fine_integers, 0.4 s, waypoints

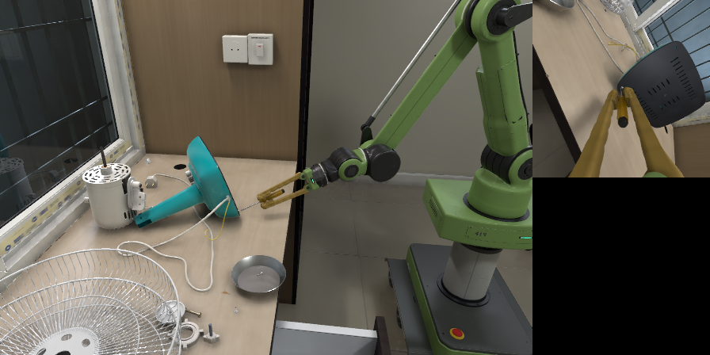R 340 -774 53, 31 -88 -36, -24 -44 87, 10. Camera 1252 -644 606, -88 -12 -46, -13 99 0
33953,-77371,5276,19710,-402,4738,958

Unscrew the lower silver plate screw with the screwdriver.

33673,-77677,5637,18986,-8295,9591,0
